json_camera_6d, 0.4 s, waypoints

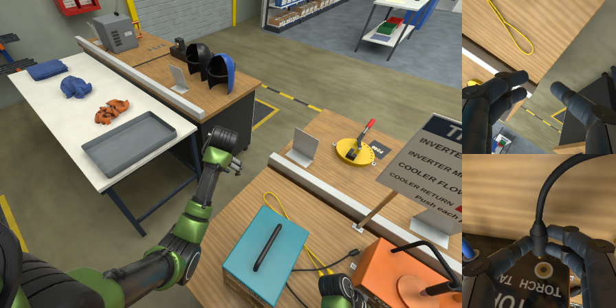R 433 550 726, 34 63 70, -74 -28 61, 13, tips 0 -15 144, 12 17 147, -12 14 146. L 4 66 841, 41 48 78, -88 -1 47, 27, tips 0 23 146, 12 -21 146, -12 -22 147. Base. Camera 978, 0 -67 -74
{"right": {"position": [0.433, 0.550, 0.726], "rotation": [-0.585, 0.721, -0.371, -0.737, -0.282, 0.614], "gripper": 0.013, "thumb": [0.000, -0.015, 0.144], "index": [0.012, 0.017, 0.147], "middle": [-0.012, 0.014, 0.146]}, "left": {"position": [0.004, 0.066, 0.841], "rotation": [-0.229, 0.877, -0.423, -0.885, -0.007, 0.466], "gripper": 0.027, "thumb": [0.000, 0.023, 0.146], "index": [0.012, -0.021, 0.146], "middle": [-0.012, -0.022, 0.147]}, "base": [0.000, 0.000, 0.000]}

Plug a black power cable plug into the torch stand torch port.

{"right": {"position": [0.446, 0.536, 0.740], "rotation": [-0.573, 0.736, -0.361, -0.738, -0.272, 0.618], "gripper": 0.000, "thumb": [0.000, 0.014, 0.128], "index": [0.012, -0.013, 0.131], "middle": [-0.012, -0.013, 0.131]}, "left": {"position": [0.004, 0.066, 0.841], "rotation": [-0.229, 0.877, -0.423, -0.885, -0.006, 0.466], "gripper": 0.026, "thumb": [0.000, 0.023, 0.146], "index": [0.012, -0.021, 0.146], "middle": [-0.012, -0.021, 0.146]}, "base": [0.000, 0.000, 0.000]}
